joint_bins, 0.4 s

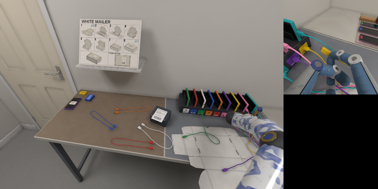R joints 44 62 33 75 59 -57 56, 661 -457 115, 34 -86 -38, -89 -17 -41, 11, tips 0 27 99, 7 2 144, -5 3 143. Torso joints 532. Base. Camera 26 165 721, 79 13 -60, 17 -99 0

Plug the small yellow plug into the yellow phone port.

96 140 108 122 104 96 122 19 128 128 128 128 128 128 128 128 128 128 128 128 128
